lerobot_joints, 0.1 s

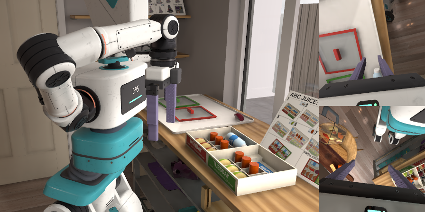R joints 146 48 -108 116 -46 98 -115, 316 -197 1098, 0 0 -100, 0 100 0, 128. L joints 87 141 -83 88 -87 96 -106, -13 699 907, 1 -1 -100, -80 -60 0, 46. Torso joints 298. Base. Camera 578 -937 1394, -33 90 -29, 94 34 0
{"right_j1.pos": 146.2, "right_j2.pos": 48.1, "right_j3.pos": -107.7, "right_j4.pos": 116.1, "right_j5.pos": -46.4, "right_j6.pos": 97.6, "right_j7.pos": -114.9, "right_grip.pos": 100, "left_j1.pos": 87.2, "left_j2.pos": 141.1, "left_j3.pos": -82.8, "left_j4.pos": 87.8, "left_j5.pos": -87.3, "left_j6.pos": 95.6, "left_j7.pos": -106.4, "left_grip.pos": 36, "t1.pos": 298.3, "forward.pos": 0.0, "left.pos": 0.0, "turn_left.pos": 0.0}

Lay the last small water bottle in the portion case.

{"right_j1.pos": 146.2, "right_j2.pos": 48.0, "right_j3.pos": -107.7, "right_j4.pos": 116.0, "right_j5.pos": -46.4, "right_j6.pos": 97.7, "right_j7.pos": -115.0, "right_grip.pos": 100, "left_j1.pos": 87.2, "left_j2.pos": 138.3, "left_j3.pos": -84.3, "left_j4.pos": 74.4, "left_j5.pos": -89.1, "left_j6.pos": 94.2, "left_j7.pos": -117.2, "left_grip.pos": 36, "t1.pos": 297.6, "forward.pos": 0.0, "left.pos": 0.0, "turn_left.pos": 0.0}
